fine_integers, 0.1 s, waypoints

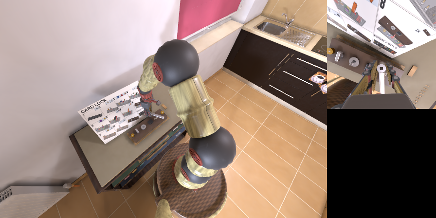R 502 16 111, -1 0 -100, 66 -76 0, 26. Base. Camera 38 158 905, 47 -26 -84, -49 -87 0
50153,1585,11078,-29426,-10984,123,2592,0,0,0

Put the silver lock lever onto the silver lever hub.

47369,5591,11867,-30455,-7473,140,1694,-7,8,0
